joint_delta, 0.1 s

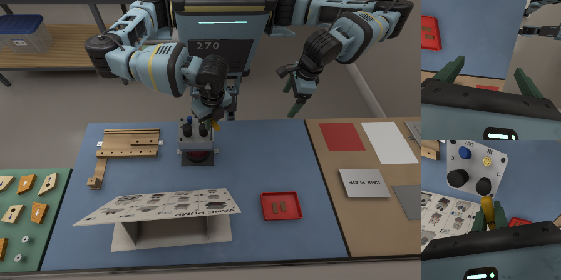R joints 115 21 -88 93 97 -95 43, 477 -60 1078, 1 0 -100, -49 87 -1, 15. L joints 129 53 -99 119 -73 87 149, 401 216 1096, -1 -8 -100, -99 11 0, 104. Torso joints 473. Base. Camera 880 -94 1643, -52 5 -85, 6 100 2

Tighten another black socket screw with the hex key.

R500500500501499500504485 L499500500500500500500500 B500500500
